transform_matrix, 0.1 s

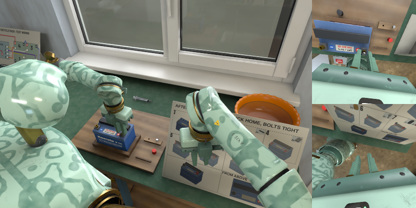R 402 -263 228, 0 -1 -100, 63 -77 1, 21. L 408 79 143, 0 0 -100, 14 -99 0, 18. Base. Camera 56 -415 772, 57 49 -66, 60 -80 -8
right matrix: 0.773 0.634 0.002 0.402 0.634 -0.773 -0.006 -0.263 -0.002 0.006 -1.000 0.228; gripper: 0.021
left matrix: 0.990 0.144 0.002 0.408 0.144 -0.990 -0.003 0.079 0.001 0.003 -1.000 0.143; gripper: 0.018
base: 0.000 0.000 0.000

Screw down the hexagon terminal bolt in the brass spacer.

left matrix: 0.877 0.481 0.002 0.407 0.481 -0.877 -0.002 0.078 0.001 0.003 -1.000 0.142; gripper: 0.000
